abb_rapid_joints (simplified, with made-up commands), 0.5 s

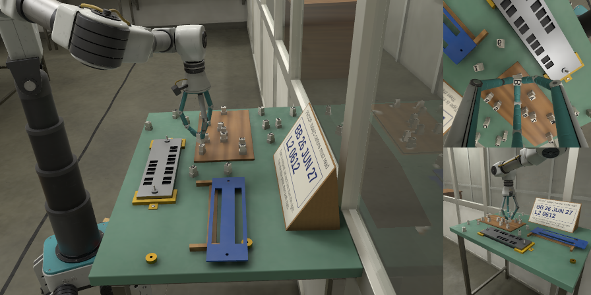R joints 69 62 -94 121 69 -77 -30, 466 -286 87, 0 -2 -100, -2 100 -2, 11, tips 0 -14 198, 12 8 198, -6 4 196. Torso joints 523. Base. Camera 188 -1366 680, 26 82 -50, 94 -33 -5
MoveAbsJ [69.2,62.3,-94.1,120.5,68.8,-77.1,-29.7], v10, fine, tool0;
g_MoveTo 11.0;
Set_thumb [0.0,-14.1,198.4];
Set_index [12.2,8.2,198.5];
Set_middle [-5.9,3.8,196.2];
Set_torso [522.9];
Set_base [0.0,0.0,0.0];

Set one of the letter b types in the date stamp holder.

MoveAbsJ [65.0,84.2,-97.8,134.4,63.1,-71.6,-67.6], v300, fine, tool0;
g_MoveTo 0.0;
Set_thumb [0.0,-1.8,193.9];
Set_index [-1.3,-7.2,191.4];
Set_middle [2.3,-0.4,192.9];
Set_base [-0.1,-0.1,0.0];
